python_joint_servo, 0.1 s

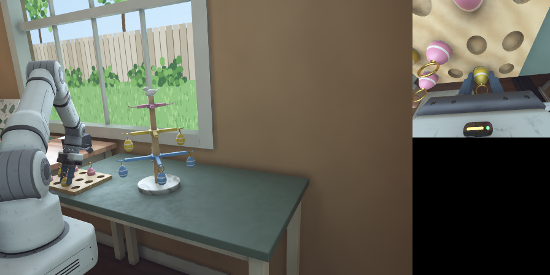R joints -42 52 83 17 63 -147, 444 419 38, -38 0 -93, -3 -100 1, 34. Torso joints 415. Camera -278 -691 487, 84 48 -24, 48 -88 -5
arm.servo_j([-0.729, 0.912, 1.445, 0.292, 1.096, -2.560])
arm.gripper.move(0.034)
torso.move(0.415)

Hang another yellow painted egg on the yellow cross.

arm.gripper.move(0.029)
